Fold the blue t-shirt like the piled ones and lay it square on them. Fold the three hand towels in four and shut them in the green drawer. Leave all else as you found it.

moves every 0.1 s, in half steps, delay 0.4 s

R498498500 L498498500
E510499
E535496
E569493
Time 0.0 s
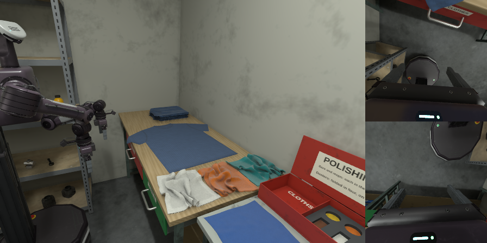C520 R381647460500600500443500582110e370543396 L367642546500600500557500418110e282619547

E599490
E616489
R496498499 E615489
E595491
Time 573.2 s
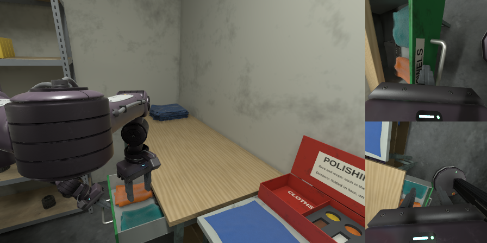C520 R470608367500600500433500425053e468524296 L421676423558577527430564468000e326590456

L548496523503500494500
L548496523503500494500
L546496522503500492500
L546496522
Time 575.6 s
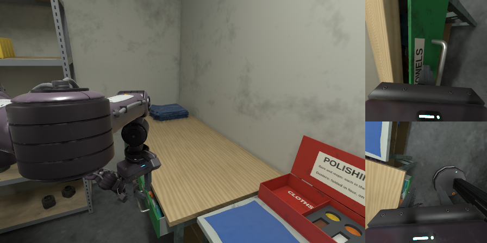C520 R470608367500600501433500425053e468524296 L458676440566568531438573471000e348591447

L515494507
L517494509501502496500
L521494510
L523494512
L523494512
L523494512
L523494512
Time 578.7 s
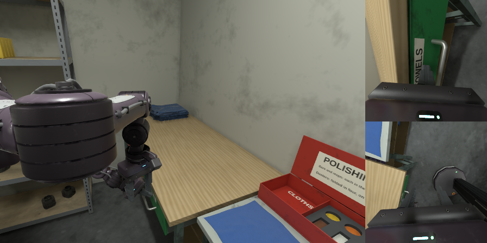C520 R470609367500600500433500425053e468524296 L465676443567568531438574472000e353590444

L444458482496500510525
L442458487494500514500
L441458491493500515522
L438456497491498517500
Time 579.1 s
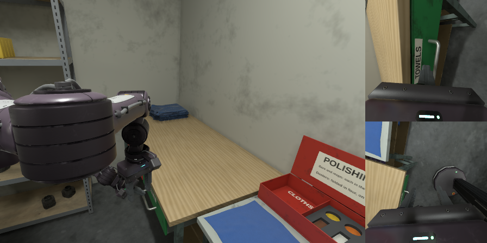C520 R470608367500600501433500425053e468524296 L456669439566569530437573472000e344590451

L436456498491498517514
L438456502493500518500
L438456505493500518511e456514487
L439456509491500517500
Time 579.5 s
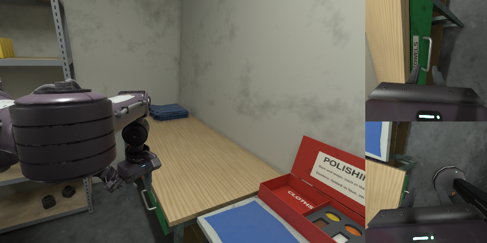C520 R470609367500600501433500425053e468524296 L444660436559576527431565469038e333588457

L440456511491500517508
L445460512494498517500
L452464514494498514500e508550419
L457470514494500514500e525558391
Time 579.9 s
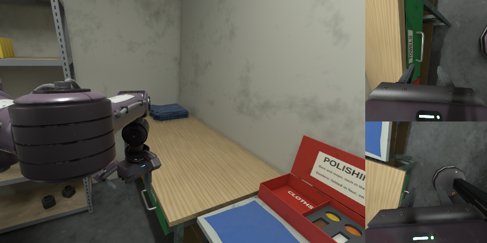C520 R470608367500600501433500425053e468524296 L430650435549584522423554465063e322590456

L470484510e525548389
Le511530411
Le499518434
Le492510449
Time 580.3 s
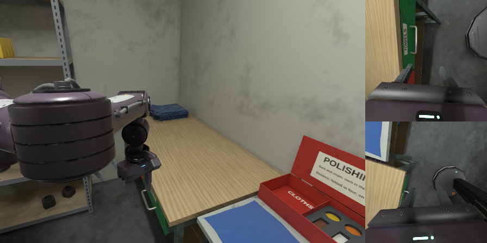C520 R470609367500600500433500425053e468524296 L419641438539590517418543463071e317598444

Le488506462
L497500500500498500500e483502472
Le483500477
L497498500e483500483
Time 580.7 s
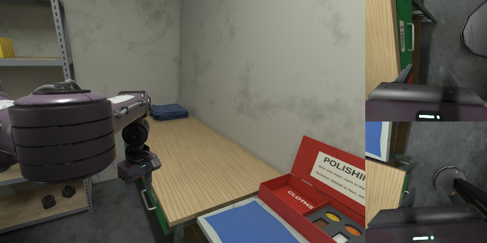C520 R470609367500600501433500425053e468524296 L415639439536592516416539462071e319606425

Le483500486
L497498500500500500509e485498487
L482486507499500504500e503502452
L460468517496500510500
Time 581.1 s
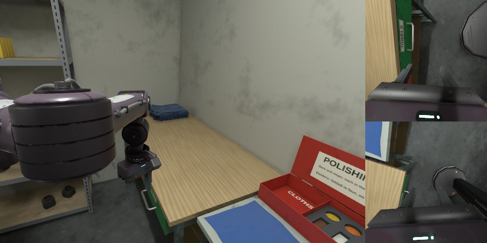C520 R470608367500600501433500425053e468524296 L415639439535592516416538461071e315607416

L460472514496500510500
L480488505e506498472
Le486500508
Le484500515
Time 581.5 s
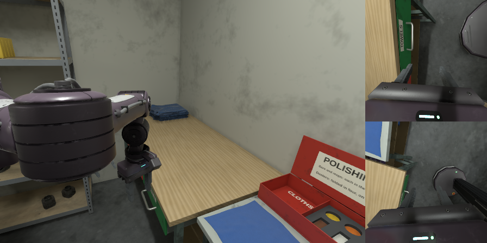C520 R470608367500600500433500425053e468524296 L414638440534593515416537461071e314607410

L494496503500500500506
L480484508499500504500e510498482
L467476512497500508500e523496466
L469478514497500508500e524496471
